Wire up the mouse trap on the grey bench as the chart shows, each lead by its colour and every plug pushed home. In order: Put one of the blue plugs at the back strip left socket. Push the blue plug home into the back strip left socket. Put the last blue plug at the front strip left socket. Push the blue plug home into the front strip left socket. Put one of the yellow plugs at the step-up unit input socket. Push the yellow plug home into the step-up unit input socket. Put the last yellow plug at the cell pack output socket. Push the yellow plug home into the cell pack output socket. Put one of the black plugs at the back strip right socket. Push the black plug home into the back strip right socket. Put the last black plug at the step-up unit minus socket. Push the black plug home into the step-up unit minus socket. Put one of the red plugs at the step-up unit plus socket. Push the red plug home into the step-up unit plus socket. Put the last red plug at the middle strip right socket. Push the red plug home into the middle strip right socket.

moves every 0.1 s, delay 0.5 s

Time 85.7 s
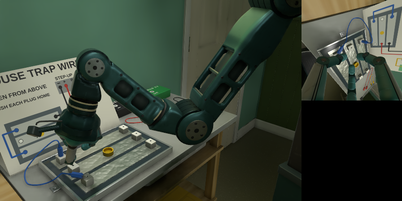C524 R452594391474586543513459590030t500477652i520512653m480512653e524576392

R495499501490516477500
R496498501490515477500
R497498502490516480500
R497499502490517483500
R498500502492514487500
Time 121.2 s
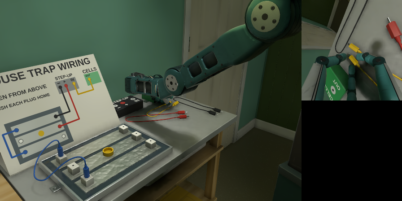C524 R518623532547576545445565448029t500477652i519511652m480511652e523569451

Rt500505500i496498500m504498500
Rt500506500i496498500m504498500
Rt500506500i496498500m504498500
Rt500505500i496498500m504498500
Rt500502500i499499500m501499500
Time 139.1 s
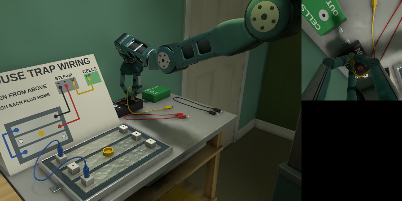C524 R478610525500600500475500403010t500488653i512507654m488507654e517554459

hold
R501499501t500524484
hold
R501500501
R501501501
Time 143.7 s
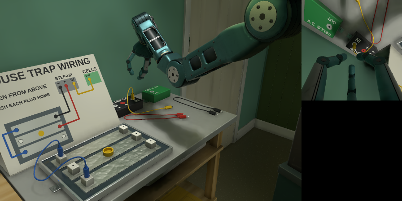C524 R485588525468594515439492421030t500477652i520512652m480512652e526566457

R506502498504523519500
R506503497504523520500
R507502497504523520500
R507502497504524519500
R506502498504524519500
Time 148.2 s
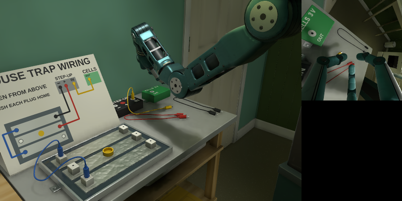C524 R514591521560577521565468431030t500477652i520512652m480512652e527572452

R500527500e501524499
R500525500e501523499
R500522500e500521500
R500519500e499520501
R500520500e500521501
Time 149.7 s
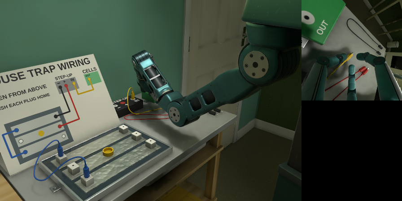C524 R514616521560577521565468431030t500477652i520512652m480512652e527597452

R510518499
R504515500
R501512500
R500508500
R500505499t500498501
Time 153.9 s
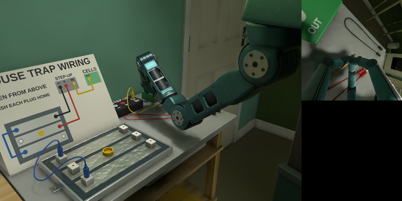C524 R517617520560577522566468432000t500489651i501501646m490506651e530600451

R494477515494496513500m520484484
R494482519490494522500m520484484
R495487521488495527500t499518489i488493490m522484482
R495490521487497529500t499520487i485492488m524482479
R494492520488499530500t499523486i483490485m527481476
R495493519488501530500t499523485i482489484m528480474
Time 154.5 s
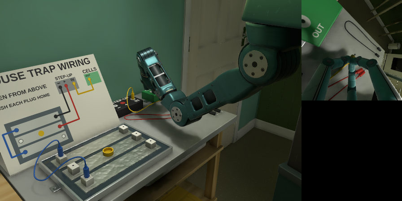C524 R516612522557579522568469433000t500489651i501501646m490506651e529596454

R495494519489503530500t499523485m528480474
R495496519490505530500t499523485m528480474
R495497518490507530500t499523485m528480474
R495498518490508530500t499523485m528480474
R495500517490509529500t499523485m528480474
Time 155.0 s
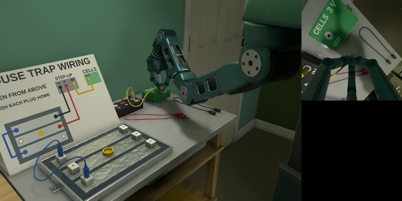C524 R511606532516599505582490443000t500489651i501501646m490506651e538585469

R495502516491510529500t499523485m528480474
R495504515492511527500t499523485m528480474
R496507513493510524500t499523485m528480474
R497512510495508517500t499523485m528480474
R498516507497505510500t499521487i485491487m525481478
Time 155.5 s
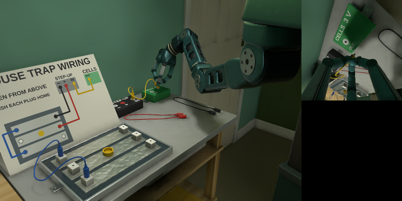C524 R507603541465593487574518435000t500489651i501500646m490506651e552578477

R499512503t499516491i490494492m519484484
Rt499516491m519484484
R500501500500500500500m519484484
Rm519484484
Rm519484484
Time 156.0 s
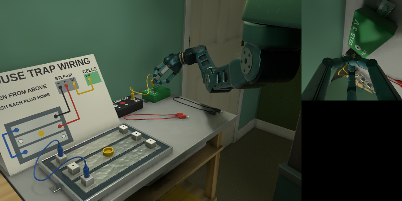C524 R503605548428567483550534421000t500489651i501500646m490506651e561579478

Rm519484484
Rm519484484
Rm519484484
Rm519484484
Rm519484484
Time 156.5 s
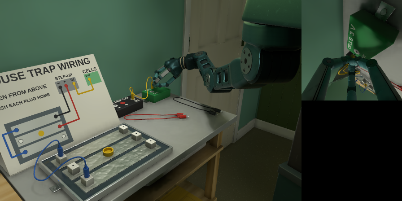C524 R503608549425564484548535419000t500489651i501500646m490506651e561579478

Rm519484484
R499502500m519484483
R499504500m520484483
R499504500m520484483
R500504500m520484483
R500504500m520484483
R500504500m520484483
R500504500m520484483
R500506500m520483483
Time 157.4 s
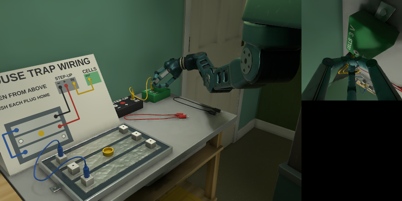C524 R503610549425564484548535419000t500489651i501500646m490506651e561579478

Rt500518490i489493491m521483482
Rt500520488i486492488m524481479
Rt500522486i483490486m527480476
Rt500523485i482490484m528479474
Rm528479474
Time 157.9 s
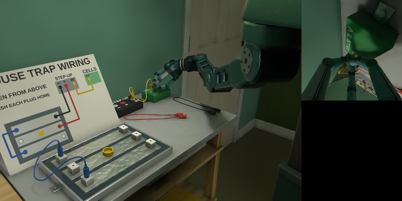C524 R503611549425564484548535419000t500489651i501500646m490506651e561579478

R500505500m528479474
R500506501m528479474
R500507501m528479473
Rm528479473
Rm528479473
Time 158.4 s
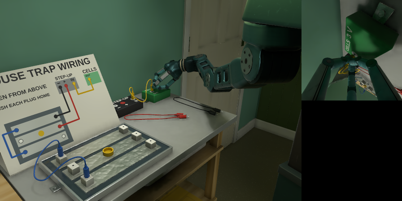C524 R503611549425564484548535419000t500489651i501500646m490506651e561578478

Rm528479473
Rm528479474
R499504500t500515491i488493490m520485484
R499501500t500504498i497498498m505496497
R499498500t500499500i501500500m499500500
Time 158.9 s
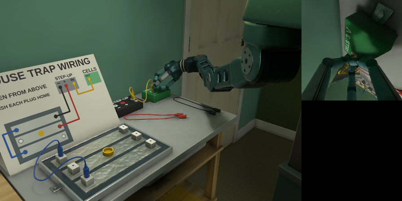C524 R503612549425564484547536419000t500489650i501500645m490506651e561578479

Rt500499500i501501500m499501500
R499497500501500498500t500499500i502501500m498501500
R498496499502500491500t500494500i510506503m495503500
R497495499503501484500t500493501i513507505m494503501
R496495500503501480500t500494501i512507505m495503501
R495496500503501479500t500497501i508505504
R495496499504500480500i505503502
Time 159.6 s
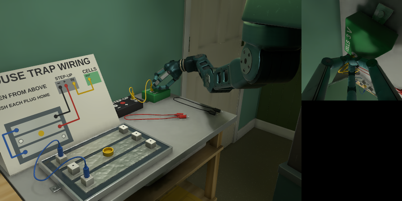C524 R503612549425564484548535419002t500487651i501501646m488507651e561579478

R495497499504500480500t500499500
R495497499503500480500t500499500
R495498499503501480500
R495500499504501480500i501501500
R495500500504501479500
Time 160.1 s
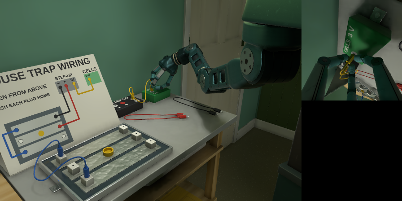C524 R502610549444582488555526420022t500480652i515509651m483510652e555579477

R495500499503500479500
R495500499503500482500
R497500499502500490500
R500500500501500496500
hold
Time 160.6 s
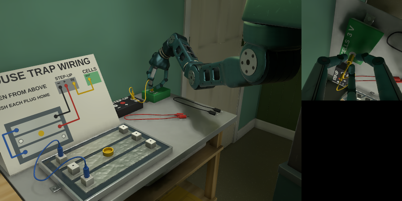C524 R500610548476597495561511421025t500479652i518510652m482510652e544575477

hold
hold
R499500500t500501500m501499500
R498501500t500504500i497498500m504498500
Rt500504500
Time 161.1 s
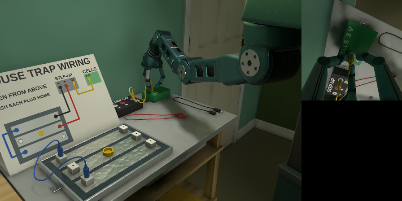C524 R499610548500600500562500421026t500479652i518511652m482510652e536569476

R500500500t500504500i497498500m504498500
Rt500504500i496498500m504498500
Rt500504500m504498500
Rt500504500i496498500m504497500
Rt500500501i496498500m500500499
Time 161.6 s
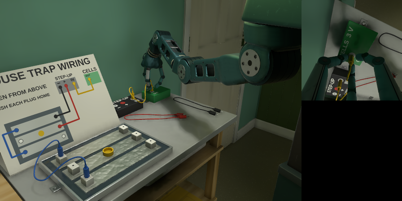C524 R499610548500600500562500421022t500481652i517510652m484509652e536569476

Rt500499500i496498500m500500499
Ri496498500
Rt500504498i497498498m504498498
Rt500515493i485492490m516491490
Rt500522488i476486482m526485482
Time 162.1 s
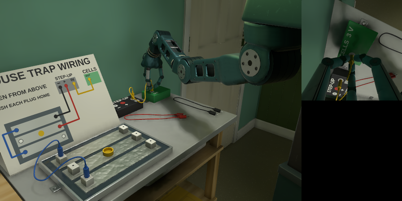C524 R499610548500600500562500421012t500486653i512507652m488507653e536569476

Rt500520489i478487484m524486484
hold
hold
Rm523487484
hold
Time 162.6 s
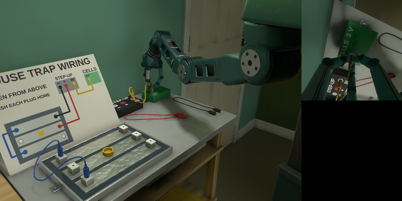C524 R499610548500600500562500421008t500487652i509505651m488507652e536569476

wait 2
R501499501
R501500501
R501502500
R501504499
R501506499
R501509499t500521487i476486481m526485481
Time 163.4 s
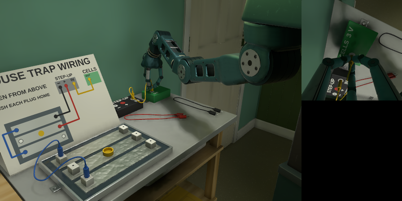C524 R499610548500600500562500421007t500488652i509505651m489506652e536569476

R501512499t500524485i473485478m528484478
R501514499t500526483i471483475m531482475
R501515499
hold
R500510500
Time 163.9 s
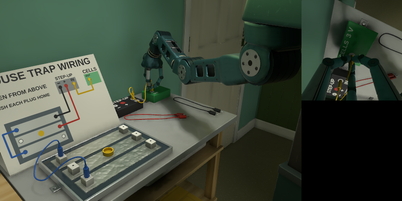C524 R499610548500600500562500421007t500488652i509505651m489506651e536569476

R500505500
R500501500
R500500500
hold
hold
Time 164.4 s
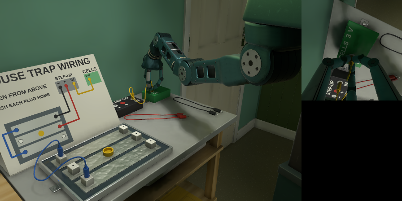C524 R500612548500600501562501421006t500488651i508505651m489506651e536571475

R500499500t500522486i474485479m528484478
Rt500510493i487492490m515491490
Rt500496499i503502499m499501499
Rt500491501i510506501m493504501
R500498500t500491502i511506502m492505502
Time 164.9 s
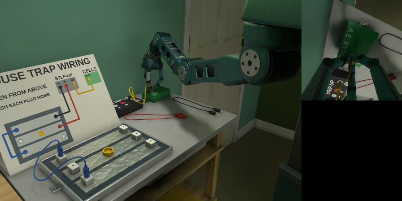C524 R500612548500600500562500421006t500488651i509505651m489506651e536570476

R500497500m492505502
Rt500498500i503502501m497502500
hold
Ri499499500m501499500
hold
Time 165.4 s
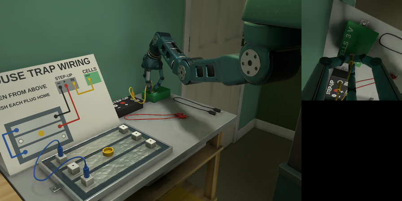C524 R500611548500600500562500421018t500482651i514508651m485508651e536570476

Rt500502500i498499500m502499500
Rt500504500i496498500m504497500
Ri496498500
Rt500504500i496498500m504498500
Rt500504500i496498500m504497500
Rt500504500i496498500m504497500
R499500500t500504500i496498500m505497500
Rt500504501i496497500m501500500
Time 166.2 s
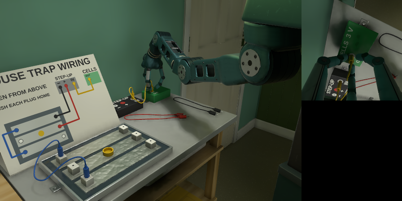C524 R500611548500600500562500421024t500480652i517510652m483510652e536569476

R500500500t500499500i496497500
Rt500506497i492495496m510494495
Rt500517491i480488486m523487486
Rt500521488i475486481m527484481
Rt500520489
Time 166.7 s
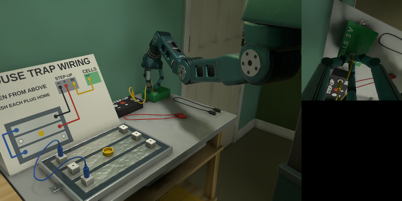C524 R499611548500600500562500421012t500486652i512507653m488507653e536569476

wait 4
R501501500
R501502500
R501505500
R501508500t500521488i475486481m527484480
R501511499t500523486i472484478m530483477
R501514499t500525484i470482474m533481473
R501516499t500526483i468482473m534481472
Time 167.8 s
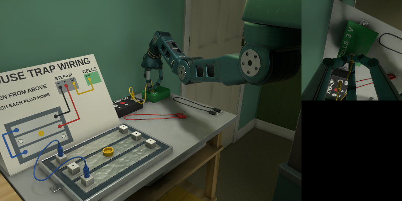C524 R499611548500600500562500421007t500488652i509505652m489506653e536569476

R501518499
hold
R501517499
R500512499
R500506500
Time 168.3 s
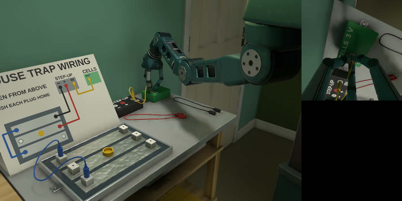C524 R500611548499600501562501421006t500488652i509505652m490506652e536570476

R500505500
hold
hold
R500502500t500523486i472484477m530482476
R500499500t500511493i485492489m517490488
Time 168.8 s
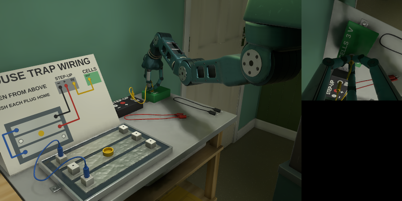C524 R500611548499600502562502421006t500488652i509505652m490506652e536570476

Rt500496499i503502498m499501498
Rt500491501i509505501m492505501
R500501500t500490501i510506501m491505500
R500503500m492505501
R500504500t500498500i503502500m497502500
hold
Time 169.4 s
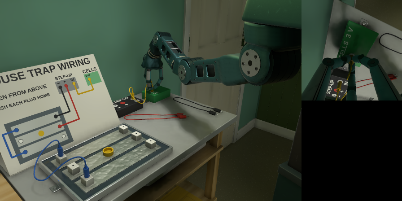C524 R500611548500600500562500421007t500488652i509505652m489506652e536570476

Rt500501500m501499500
Ri499500500
Rt500502500i498499500m502499500
Rt500504500i496498500m504498500
R499500500t500504500
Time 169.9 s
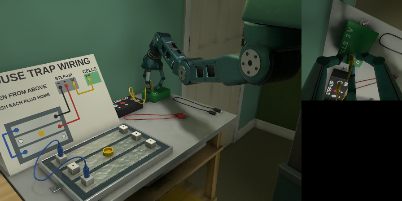C524 R500612548500600500562500421029t500477652i519511652m480511652e536570476

Rt500504500i496498500m504498500
Rt500504500i496498500m504498500
Rt500504500i496498500m504498500
Rt500504500i496498500m504498500
Rt500504500i496498500m504498500
Rt500499500i498499500m502499500
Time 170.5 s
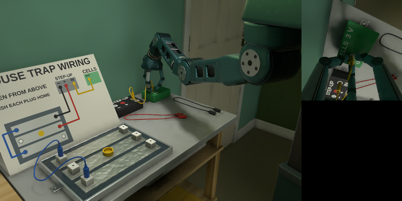C524 R499612548500600500562500421020t500482652i516509652m484509652e536570476

Rt500510495i487493492m513492492
Rt500521488i475486482m525485482
Rt500528483i467481473m533481472
hold
hold
hold
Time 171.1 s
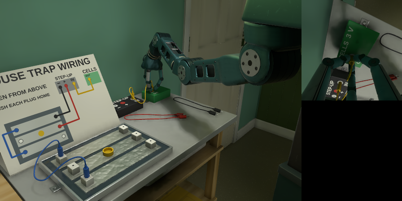C524 R499612548500600500562500421011t500486653i512507653m488507653e536570476

hold
R500500500
R500502500
R500505500
R501508499
R501512499
R501515499
R501518499
R501520498
hold
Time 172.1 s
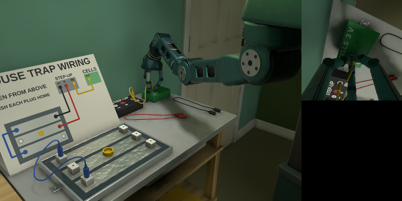C524 R499612548500600500562500421006t500489652i510506652m490506652e536570476

R501519499
R501513500
R500507500
R500506500
R500506500
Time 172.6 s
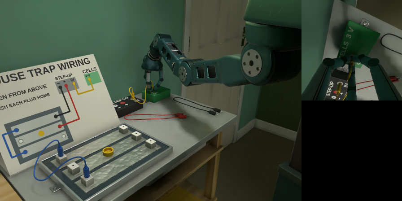C524 R499613548499600502562502421006t500489652i510506651m490506651e536571475

hold
hold
R500502500t500522485i472484477m528484477
R500499500t500509493i486492489m514492489
R500499500t500494500i504502499m497502499
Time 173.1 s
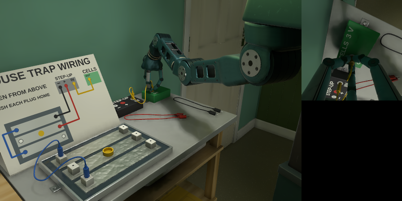C524 R499613548500600501562501421006t500489652i510506652m490506651e536570476

R500497500t500489501i510506501m490506501
R500491500t500488502i511506502m489506502
R500485500
R500475500t500498501i503502501m497502501
R500466500
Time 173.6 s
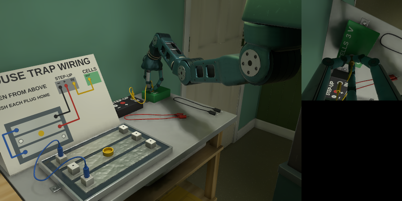C524 R499613548500600500562500421008t500488651i510506651m489506651e536570476

R500460500t500501500
R501463499
R500476499
hold
R500500500
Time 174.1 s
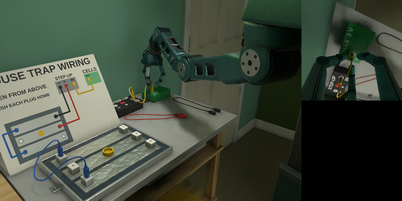C524 R499604548500600500562500421032t500476653i521512653m479512653e536567476

hold
hold
R500497500
R500492500e500493500
R500486500e500487500
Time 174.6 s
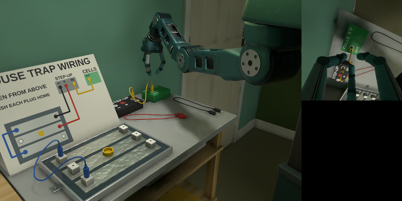C524 R499592548500600500562500421031t500477653i521512653m479512653e535560478

R500481500e500482500
R500478500e500480500
R500480500e500481499
R500481500e501481499
R500481500e501480500
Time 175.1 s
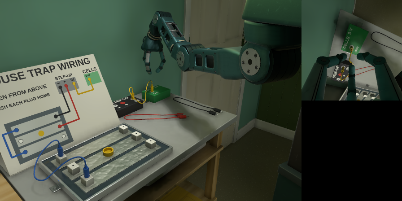C524 R499590548500600500562500421031t500477653i521512653m479512653e535558479

R500480500e500480500
R500482500e501482499
R500481500e500481499
R500479500e501480499
R500479500e500480500
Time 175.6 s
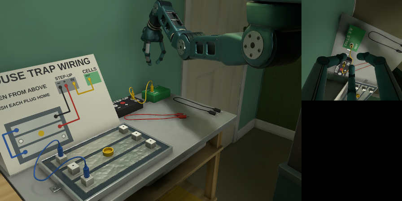C524 R499579548500600500562500421031t500477653i521512653m479512653e535548479

R500482500e500482499
R500481500e500481500
R500482500e500482499
R500481499e500482500
R500481499e500482500
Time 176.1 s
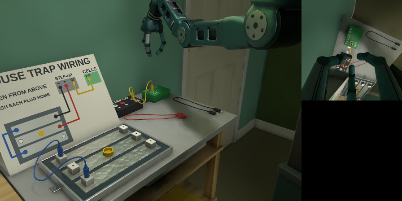C524 R499569548500600500562500421031t500477653i521512653m479512653e535538479

R500481500e501481500
R500481500e500481500
R500481500e500481500
R500482500e500482500
R500482500e500482500
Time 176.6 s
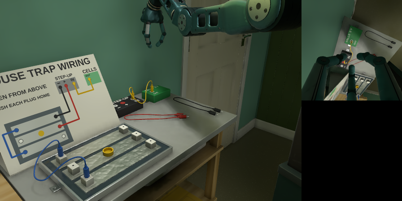C524 R500559548500600500562500421031t500477653i521512653m479512653e535528479

R500483500e500483500
R500483500e500483499
R500485500e500484499
R500489500e501487499
R500495500e501493499
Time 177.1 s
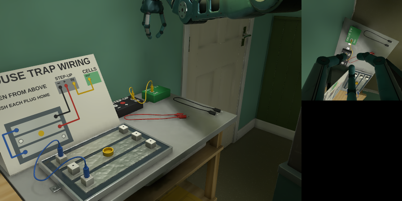C524 R499549548500600500562500421031t500477653i521512653m479512653e535518479

hold
hold
hold
hold
R503503497502496496500
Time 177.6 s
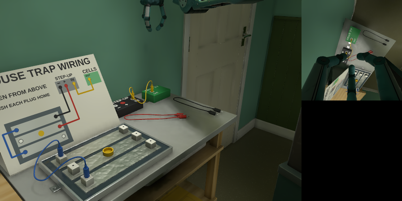C524 R500542548500600500562500421031t500477653i521512653m479512653e535510479

R506507495505490491500
R508511492507484485500
R509512492508481481500
R509514491508479479500
R510514491507478479500
R510513491507478480500
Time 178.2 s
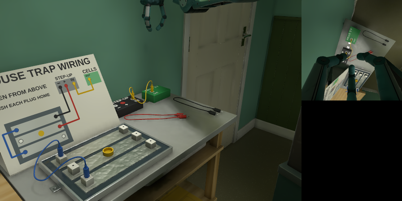C524 R500542548502600501563500422031t500477653i521512653m479512653e535510478

R511513491507478480500
R511513491506478480500
R511513491505477479500
R510513492504477479500
R511514492504477480500
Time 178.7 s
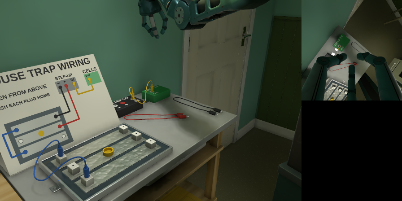C524 R506549545529593521584486447031t500477653i521512653m479512653e531523472

R511514492504477481500
R512514491503477480500
R512513491502477480500
R512513492502476481500
R512513492502476481500
